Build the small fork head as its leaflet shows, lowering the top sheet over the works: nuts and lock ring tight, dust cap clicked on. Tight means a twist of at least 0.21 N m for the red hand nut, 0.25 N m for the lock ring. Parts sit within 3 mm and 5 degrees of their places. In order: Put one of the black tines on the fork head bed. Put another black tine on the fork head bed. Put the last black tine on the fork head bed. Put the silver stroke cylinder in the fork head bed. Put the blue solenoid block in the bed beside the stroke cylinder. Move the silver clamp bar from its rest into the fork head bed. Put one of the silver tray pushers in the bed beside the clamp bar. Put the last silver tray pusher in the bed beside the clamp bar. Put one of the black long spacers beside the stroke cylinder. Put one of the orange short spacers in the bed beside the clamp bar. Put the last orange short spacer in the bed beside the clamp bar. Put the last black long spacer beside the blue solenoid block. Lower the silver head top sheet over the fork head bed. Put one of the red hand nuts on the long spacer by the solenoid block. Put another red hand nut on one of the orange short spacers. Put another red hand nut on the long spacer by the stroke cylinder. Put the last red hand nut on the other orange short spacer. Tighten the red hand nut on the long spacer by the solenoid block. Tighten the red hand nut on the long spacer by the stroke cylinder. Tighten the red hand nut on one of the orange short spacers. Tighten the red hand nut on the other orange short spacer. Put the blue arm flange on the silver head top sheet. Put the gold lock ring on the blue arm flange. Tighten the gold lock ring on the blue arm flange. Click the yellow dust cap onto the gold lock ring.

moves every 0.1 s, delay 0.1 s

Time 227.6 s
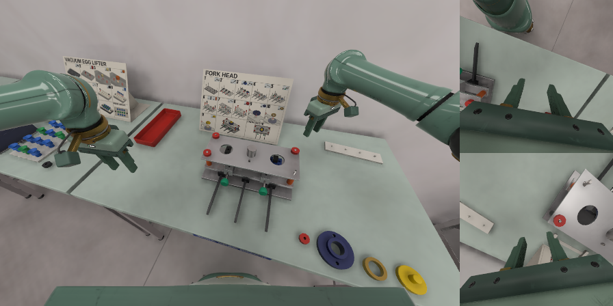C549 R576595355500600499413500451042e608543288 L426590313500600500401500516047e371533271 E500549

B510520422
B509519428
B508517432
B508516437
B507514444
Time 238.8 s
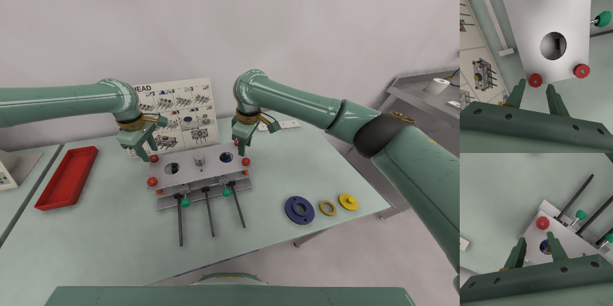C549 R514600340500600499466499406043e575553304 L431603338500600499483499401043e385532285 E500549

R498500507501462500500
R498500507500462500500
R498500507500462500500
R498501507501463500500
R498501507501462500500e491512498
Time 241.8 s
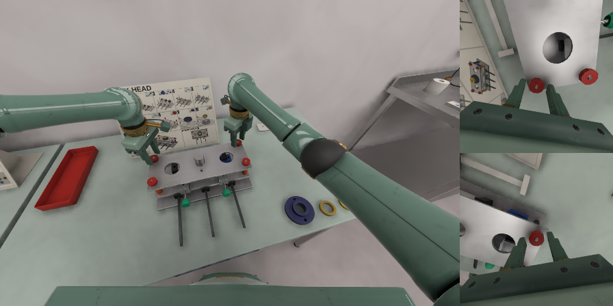C549 R509610358500600500564500577043e552567301 L432609338500600501483501401043e385535286 E500549

hold
hold
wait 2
R500500499500500500460 L500500500500500500460
R500500499500500500460 L500500500500500500460
R501499499500500500469 L500499500500500500469
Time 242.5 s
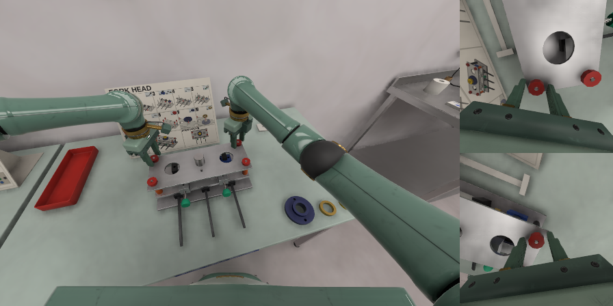C549 R509611358500600500564500577029e552567301 L432610338500600501483501401028e385535286 E500549

L500499500
R500499499500502500500 L500499500500503500500
R500499499500514500500 L500499500500514500500
R500499499500528500500 L500499500500527500500
R500499499500541500500 L500499500500541500500
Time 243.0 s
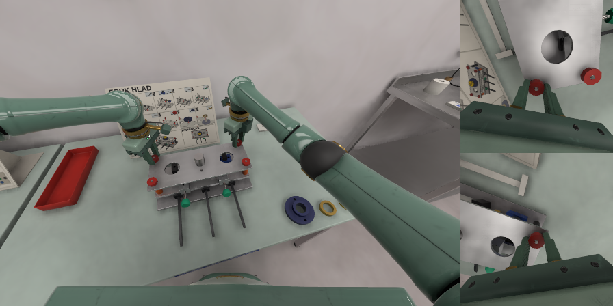C549 R509611358500600500574500567029e552567301 L432610338500600501469501405028e385536286 E500549

R500499499500550500500 L500499500500551500500
R500499499500555500500e498502499 L500499500500555500500
R500499499500556500500 L500499500499556500500
R500499499500556500500 L500499500499556500500
R500499499500555500500 L501499500500556501500
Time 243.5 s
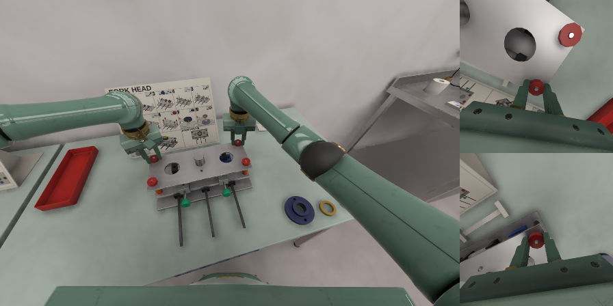C549 R509611358500600500598500479029e552568300 L432610338501600501405501469028e384540285 E500549

R500499499500555500500 L501499500500556501500
R499499499500556500500 L501499500500556500500
R499499499500556500500 L501500500500556500500e500505500
R499499499500555500500 L501500500500555500500
R499499499500556500500 L501499500500556500500
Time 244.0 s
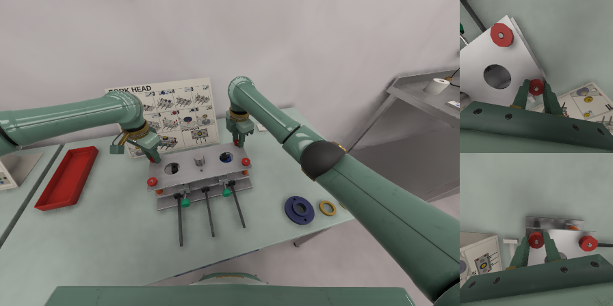C549 R509611358500600500534500406029e552568301 L432610338500600501423500564028e383544284 E500549

R499499500500555500500 L501499500500556500500
R499499500500555500500 L500499500500557500500
R499499500500556500500 L500499500500556500500
R499499500500556500500 L500499500500556501500
R499499500500556500500 L500500500500555501500
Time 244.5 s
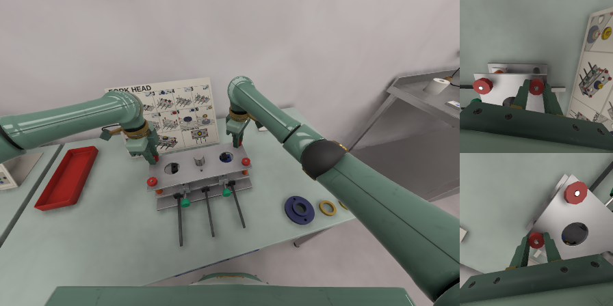C549 R509611358501600500438501422029e552567301 L432610338501600501515499599027e383548284 E500549

R499499500500556501500 L500500500500556500500
R499499500500555501500 L500500500500555500500
R499499500500556500500 L500500500500556501500
R499499500500556500500 L500500500500556501500
R500499500500555500500 L500500500499555501500
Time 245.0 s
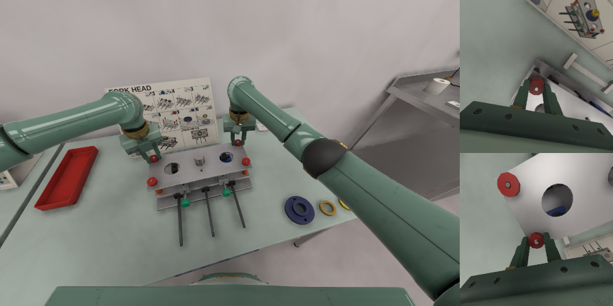C549 R509611357500600500401500513029e553566301 L432610338501600502593499538027e383552283 E500549

R500499500500555500500 L501499500499555501500
R500499500500556500500 L501499500499556501500
R500499500501555500500 L501499500500555501500e502503501
R500499500500547500500 L501500500500547501500
R500499500500536500500 L501500500500536501500
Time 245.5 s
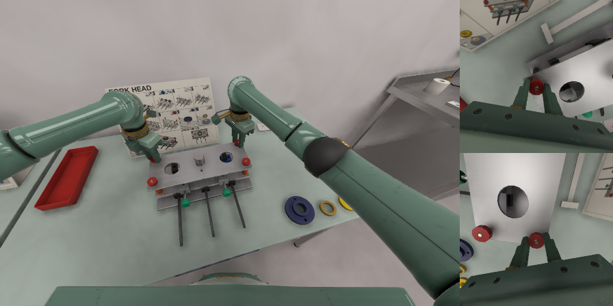C549 R509611358500600500457500591029e554566301 L432610338501600501582500443027e384555282 E500549

R500499500500520500500 L501499500500520501500
R500499500500507500500 L501499500500508501500
hold
hold
R500499500500500500514 L501500500500499500515
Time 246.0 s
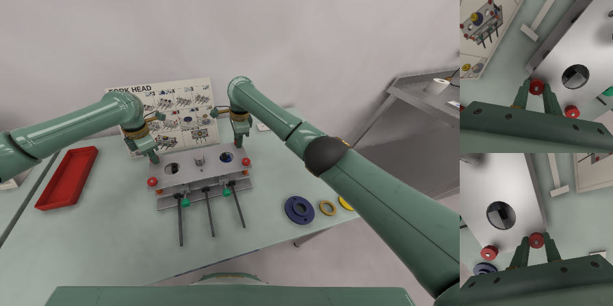C549 R509611358500600500481500598029e554565302 L432610338501600501565500424027e384556282 E500549

R500499500500498500512 L500500500500497500514
R500500500500486500500 L500500499500486501500
R500500500500472500500 L500499499500473501500
R500499500500459500500 L500499500501460500500
R500499500500449500500 L500500500501451500500
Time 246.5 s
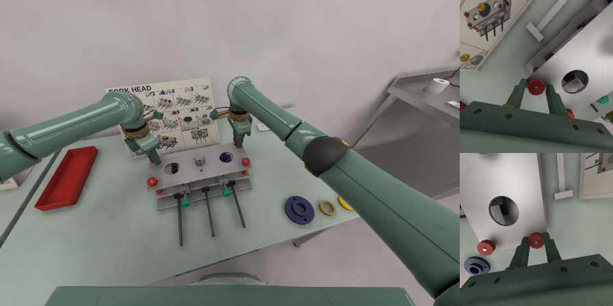C549 R509611358500600500456500590041e553565302 L432610338500600501583500444041e384555283 E500549

R500500499500444500500 L500499499500447500500
R500500499500444500500 L500499499500446500500
R500500499500444500500 L500499500501445500500
R500500500500444500500 L500500500501446500500
R500499500500444500500 L500500499500447499500
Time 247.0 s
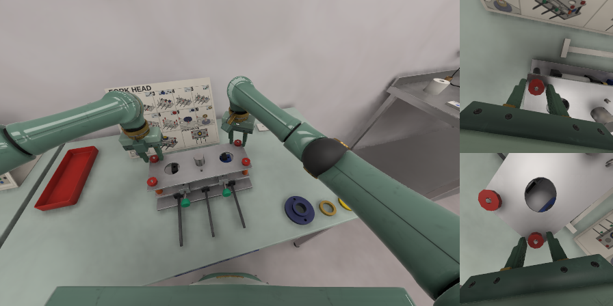C549 R509611358500600500400500510041e553566301 L432610338500600501593500538041e384551283 E500549

R500499499500444500500 L500499499500446499500
R500499499500444500500 L500499500500446500500
R501499500500445500500 L500499499500446500500
R501500500500445500500 L500499499500446500500
R500500499500444500500 L500499500501446500500
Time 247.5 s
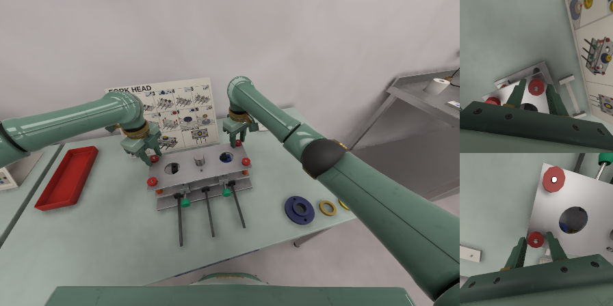C549 R509611358500600500440500420041e552567301 L432610338501600501519499598041e383548283 E500549

R500499499500444500500 L500500500501446500500e501491502
R500499500500444500500 L501500499500446500500
R500500500500444500500 L501499499500447500500
R500500499500444500500 L500499499500447500500
R500499499500444500500 L500499500501446499500
